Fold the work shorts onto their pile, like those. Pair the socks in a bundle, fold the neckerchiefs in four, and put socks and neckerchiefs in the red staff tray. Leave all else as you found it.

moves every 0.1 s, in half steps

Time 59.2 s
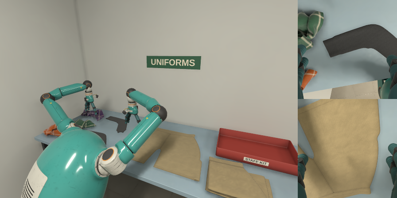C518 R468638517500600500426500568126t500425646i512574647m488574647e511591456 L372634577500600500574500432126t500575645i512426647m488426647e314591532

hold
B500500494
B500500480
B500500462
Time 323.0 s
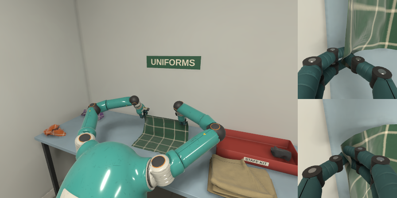C518 R562643531530577557465564432000t500495646i512502646m488504647e580608431 L487643569528577557465564431000t500503645i512496646m488495648e397612529

R488518465497498501500 L488516461497500501500e484494496
R487520467497498503500 L488516461497500501500
R487520467 L489518463497500501500
R487520467497498501500 L488522465495500502500
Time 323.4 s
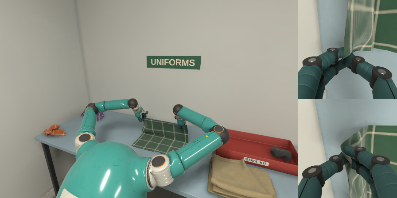C518 R559647523528578556465562430000t500495646i512502646m488504647e582609427 L484647560528578556465563430000t500503645i512496646m488495648e394611529

R489522468497498501500 L488524465
R488524470497500503500 L488526465
R488526471 L489526468497498501500
R488528471497500501500 L488526470
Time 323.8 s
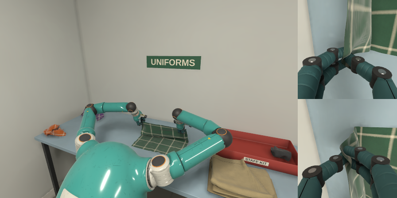C518 R556652516527579555465561429000t500495646i512502646m488504647e584610423 L481652552527579554465561429000t500503645i512496646m488495648e392612529

R490528470497498501500 L488528470497500501500
R491528473497498501500 L488530470497500503500
R491530473 L488530471
R489530472497500501500e503498486 L489530472497500501500
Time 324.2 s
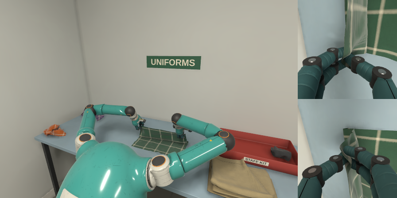C518 R554659510526580554465559428000t500495646i512502646m488504647e586612419 L479659546526581553464559428000t500503645i512496646m488495648e391614529

R489528472496500500500e504502489 L488528471
R489528472e504504489 L488528470497500501500
R490530470497500501500 L488528470497498501500
R488528470497498501500 L488528470496498500500
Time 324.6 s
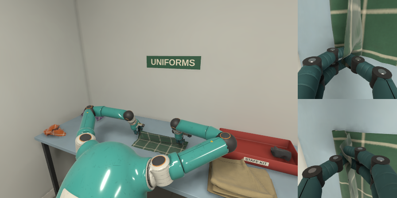C518 R552665503525582552465558427000t500495646i512502646m488504647e587612417 L476665539525582552465558427000t500503645i512496646m488495648e390616529

R486526469497498503500 L486528469495500502500
R486526469497500501500 L485526468
R488526470497500501500 L486524469497500501500
R488526470496500500500 L486526469497500501500
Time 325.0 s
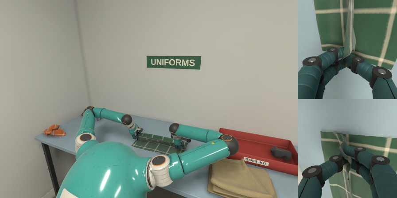C518 R549670497524583551464556425000t500495646i512502646m488504647e588614414 L474670533524583550464556425000t500503645i512496646m488495648e389618529

R486524469 L486526469497500503500
R486524469497500501500 L486524469e501502503
R488524471497500503500 L488522471497500501500
R491520475 L488518476497500501500
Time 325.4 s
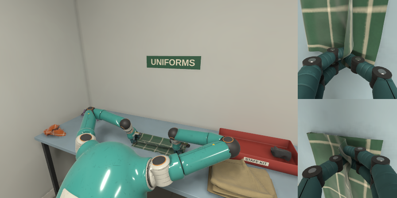C518 R546676490523584549464554424000t500495646i512502646m488504647e588616412 L471675526523584549463554424000t500503645i512496646m488495648e390619530

R492514482497500501500 L490514481497500501500
R494510487 L494510487
R497506492 L496506494
R499502497
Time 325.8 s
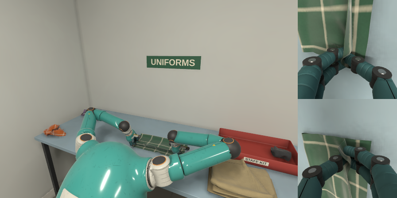C518 R545678487523585548463553424000t500495646i512502646m488504647e588616412 L469678523523585548463553424000t500503645i512496646m488495648e391620530

L500500500
hold
Ri500490495m500488494 Lt500485492
R501500503t500507495i500498498m500496497 L501500503t500495496i500502498m500506496
Rt500489499i500515500m500513500 L502500505t500513499i500487500m500489498
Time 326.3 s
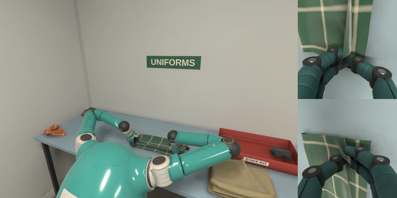C518 R545678487523585548463553424000t500495646i512502646m488504647e588616412 L469678523523585548463553424000t500503645i512496646m488495648e391620530

R502500505t500478500i500526501m500521500 L504502506t500525500i500477500m500479498
R503500508t500474500i500526501m500525500 L504502506t500528501i500476500m500475499
R503502508t500482500m500517500 L504500506t500519501m500482500
R504502506t500492500i500508500 L504500506i500492500m500491500
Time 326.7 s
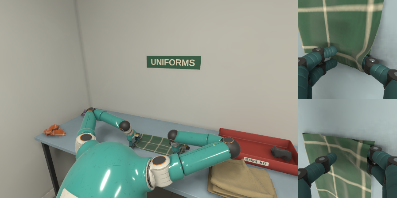C518 R545679488523585548463553423038t500471646i512527647m488526646e588616412 L470678524523585548463553424035t500525644i512473646m488473646e391620530

R503500503 Lt500507501m500498500
R501498503498500499500 L501502503t500507501
R499486497493500502500 L500490496493500502500
R495470490487500506500i500501500 L494474489487500506500t500507502i500500501
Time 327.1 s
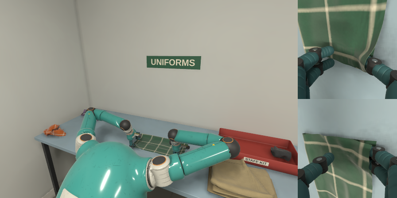C518 R546677488522586546463551422042t500469646i512529647m488529646e588616413 L470677524522586546463551422042t500530645i512471646m488471646e390620530

R493458484480502512500 L492460486481498510500t500503501
R489454485477506515500 L494454487477496510500t500498500
R488464491483514515500 L500464494478486506500i500501500
R488476497491524512500e492480516 L509476504483476500500
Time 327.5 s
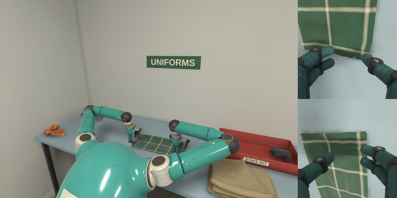C518 R543669485516593532455536418043t500469646i512529647m488529646e587611413 L469669522515593533465536414044t500532646i512471647m488471646e390615529

R487482501494530510500 L520482510488472497500t500498500
R481484505496532511500 L525484514488472497500e527490502
R476486508496532511500 L531486519488472497500e532488502
R472486511496530511500 L536486523489470496500e533492502
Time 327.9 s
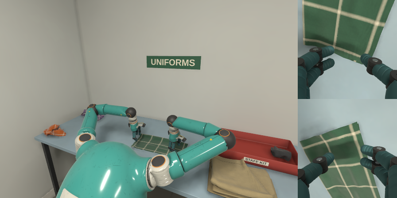C518 R540665486515596525434528430043t500469646i512529647m488529646e585608419 L474665524511596527485528405042t500530646i512471647m488471646e396613529

R471488512496530511500 L541488522489470496500e539502505
R471490514496532511500 L542490523488472497500e543504504
R468492515496532511500 L544492524488472497500e544502502
R468494515496530511500 L544492524491470496500
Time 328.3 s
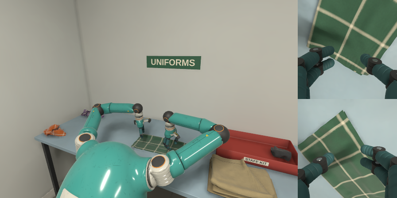C518 R533663489512598518418520447043t500469646i512529647m488529646e581606427 L483663529508598520507519402042t500530646i512471647m488471646e405613530

R468496515496530511500 L543494521491470496500
R470496516497530512500 L544496519489472496500
R473498515496530511500 L541500516490472498500
R473500515496530509500 L538500513492470499500
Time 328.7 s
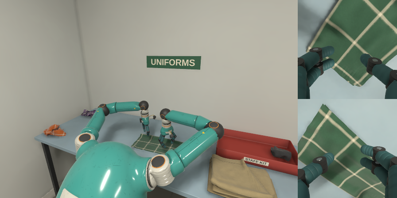C518 R526662492508599513406511467043t500469646i512529647m488529646e578606434 L492662533506599513528511405042t500530646i512471647m488471646e415614530

R473502513497532507500 L537500510492468499500
R475502514496532505500 L538502508494468500500
R474504516496530505500 L538504506496468500500
R474506516496530505500 L539506505496468499500
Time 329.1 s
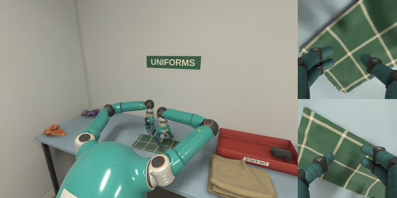C518 R521663495506599509401507487043t500469646i512529647m488529646e574606441 L499663535503599510548507412042t500530646i512471647m488471646e425614528

R474508516496530505500e479494526 L539508505496468499500
R474508518498530506500 L541510505496468500500
R474510518498530506500 L542510503494466500500
R474514518496530505500 L540512501494466500500
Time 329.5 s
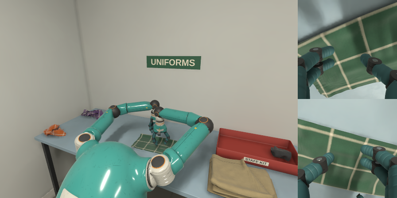C518 R515665498504600504401503512043t500469646i512529647m488529646e569605447 L509665536501600506570503429042t500530646i512471647m488471646e435616526

R474516518497530503500 L540514501496468500500
R476516518497530503500 L541516499496468500500
R478514517496528505500 L539514498496472500500
R481514516498524506500 L533514498496476500500
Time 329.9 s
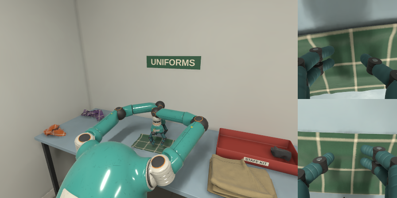C518 R509668502501600501406501534043t500469646i512529647m488529646e565607453 L518668536500600502585501447042t500530646i512471647m488471646e445618521

R484512513499518502500 L524512499498480499500
R488508508499512502500 L518508498498486499500
L509504499
hold
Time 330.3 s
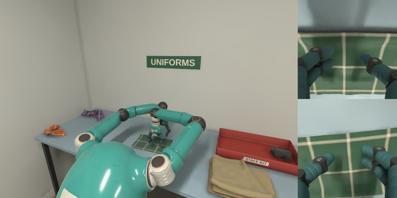C518 R507670504500600500410500543043t500469646i512529647m488529646e563608455 L522670536500600500590500457042t500530646i512471647m488471646e450619519

R500500500
hold
hold
R500506500 L499508502
R502516501e499502502 L499516502500498500500
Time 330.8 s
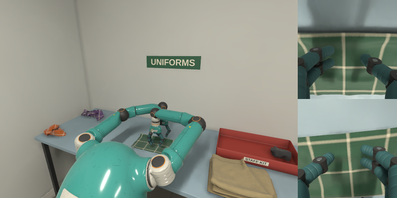C518 R507670504500600500410500543043t500469646i512529647m488529646e563608455 L522670536500600500590500457042t500530646i512471647m488471646e449620519

R502526501e499502502 L499524502
R502530501501498498500e501508503 L501530503500498500500
R503530499 L501530503500498500500
R503528499500498500500 L500526500
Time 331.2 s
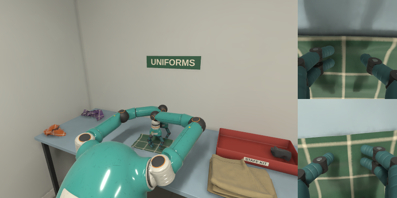C518 R507675504500600500409500542043t500469646i512529647m488529646e564610455 L522676536500600500591500458042t500530646i512471647m488471646e449623520

R500520500 L500520500
R500514500 L499514502501498498500
hold
hold
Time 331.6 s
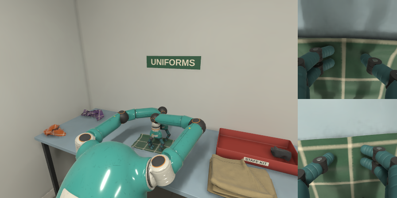C518 R507680504500600500409500542043t500469646i512529647m488529646e564612456 L522679536501600500591500459042t500530646i512471647m488471646e448624521

R500500500
hold
L500502500
R500502500 L500504500
R500506500 L500506500
R500506500 L500506500
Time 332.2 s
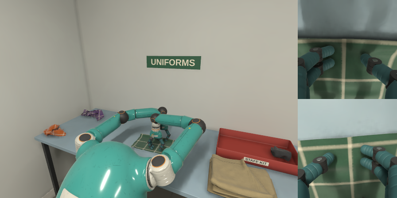C518 R508680504500600500409500542043t500469646i512529647m488529646e564612456 L522680536501600500591500459042t500530646i512471647m488471646e448624521

R500506500 L500508500
R500506500 L500508500
R500508500 L501506498
R499506502 L501508498
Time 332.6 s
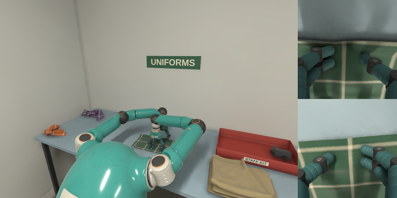C518 R508681504500600500409500542043t500469646i512529647m488529646e564613456 L522681536501600500591500459041t500530646i512471647m488471646e448625521

R499506502
R500506500
Li500499500m500500501
Rt500501499
hold
Rt500505499i500496500m500497500 Lt500496500i500503501m500503501
Rt500504500m500496500 Lt500495500i500504500m500505500
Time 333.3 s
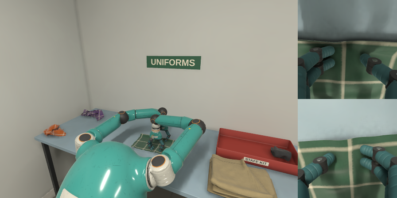C518 R507682504500600500409500542041t500471645i512528646m488529646e564613456 L522681536500600501591500459041t500529646i512471646m488472646e449625521

R502506501m500496500 Lt500495500i500504500
Rt500504500i500496500m500496500 Lt500495500i500505500m500505500
Rt500504500i500496500m500496500 Lt500495500i500505500m500505500
Rm500496500 Lt500495500
